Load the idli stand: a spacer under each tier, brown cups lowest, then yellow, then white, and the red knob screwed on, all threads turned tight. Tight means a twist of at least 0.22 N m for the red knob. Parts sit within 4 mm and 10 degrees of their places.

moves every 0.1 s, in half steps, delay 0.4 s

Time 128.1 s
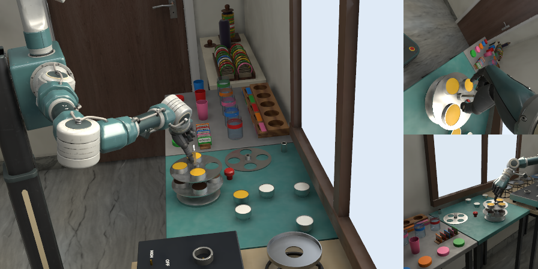C527 R473696606527596508473500596040t515509624i515584625m507543574r490540566l479539560e417637518

R595562439498534530500
R565584443499530528500
R540592456500524522500
R517578473501516515500
R505554488501510506500
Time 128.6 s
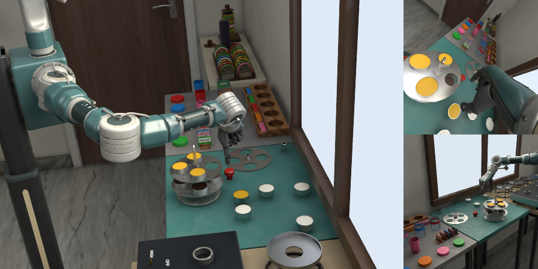C527 R503700599498600501501499600040t515509624i515584625m507543574r490540566l479539560e438642531

R498528496499506503500
R496512500
hold
hold
R496500502
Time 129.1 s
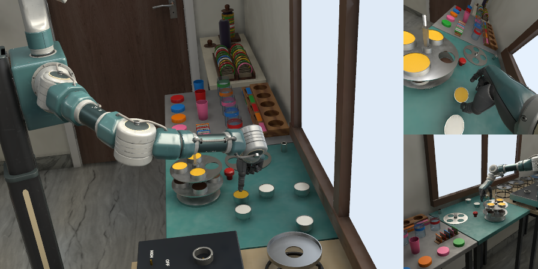C527 R511718591483598503517500598040t515509624i515584625m507543574r490540566l479539560e444650538

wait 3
R496514502
R496530502501500497500
R495542503e505512509
R494538501t500503500i500497500
R494532501t500505500i500495500
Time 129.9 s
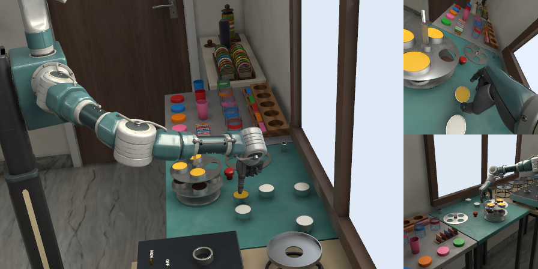C527 R510719591482598503518500598040t515509624i515584625m507543574r490540566l479539560e445650538

R494524501i500495500
Rt500504500i500495500
R496502502t500503500i500495500
Rt500503500i500495500
Rt500504500i500495500
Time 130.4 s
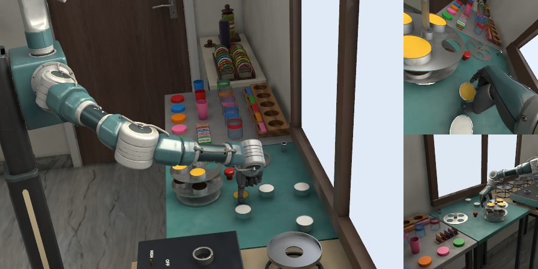C527 R510729591483599503518500598035t515512624i515581625m507543574r490540566l479539560e445653539

Rt500501500i500498500
Rt501506499i501494499m500500499r500500499l500500499
Rt501510499i501490498m500500497r500500497l500500497
Rt501512498i501489498l501500497
Rt500513498i501488498m500500497r500500497
R496490502m500500497r500500497l501501497
R496474502m500500497r500500497
R497450504m500500497r500500497l500500498
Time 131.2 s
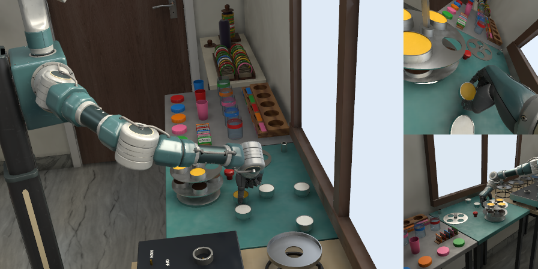C527 R510730591483599503518500598028t515516624i515574625m507543573r490540565l479539558e445654540

R496428505m500500497r500500497l500500498
R490408507
R484394513t501512499m500500497r500501498l500501498
R474392520e484464479
R466402529e489466483
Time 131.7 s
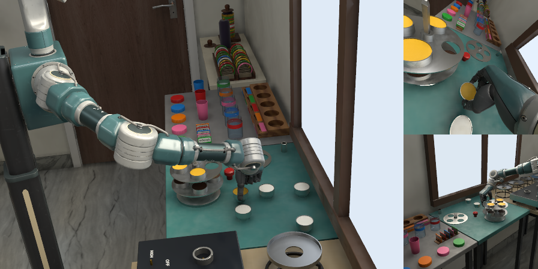C527 R510725591483599503518500598027t515516624i515574625m507543568r490540560l479540554e444652538

R457426534501500502500m500501499r499501499l500501499
R447454541
R443482546
R442508549t501512498m500501499r500501499
R451524539
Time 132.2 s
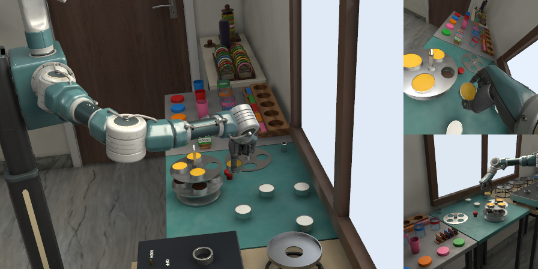C527 R506701595484599503518500598027t515516625i515574625m507543564r491540558l479541552e440643533

R467528527
R482522514
R490512507r500502499
hold
R496500502
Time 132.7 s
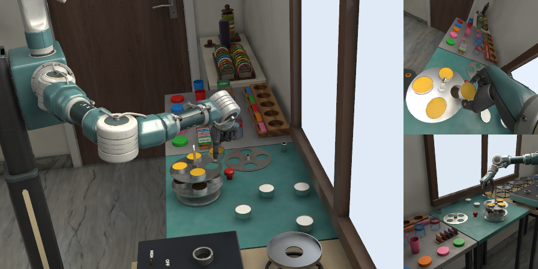C527 R493698605483599503518500598028t515516624i515574625m507545563r490542557l478541551e436642530

hold
hold
hold
hold
R496500502498500501500
R494502501
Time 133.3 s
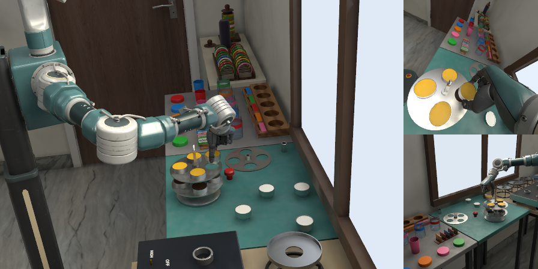C527 R491701607483598504518500598028t515516624i515574625m507545563r490543556l478541551e436643529

R492506502498500501500
R491508500
R492510502
R494508501
R495510503
R496510502
R496510502
